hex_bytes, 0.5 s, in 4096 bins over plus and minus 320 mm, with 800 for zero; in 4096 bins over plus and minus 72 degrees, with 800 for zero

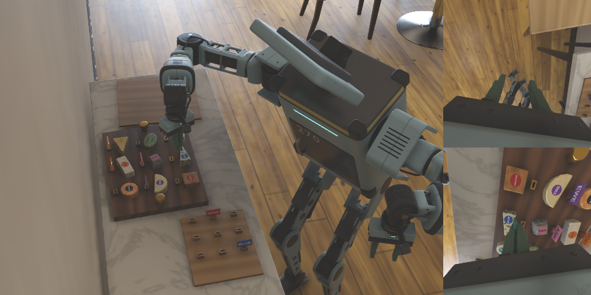R -135 1319 1440, -1 100 0, -77 0 -63, 3. L 450 1259 939, 0 100 0, -99 0 16, 48. Base. Camera 1441, 1 68 73, 100 -1 0

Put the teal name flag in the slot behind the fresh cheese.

52274B863803800A7AFFF800800800800800800907800800800
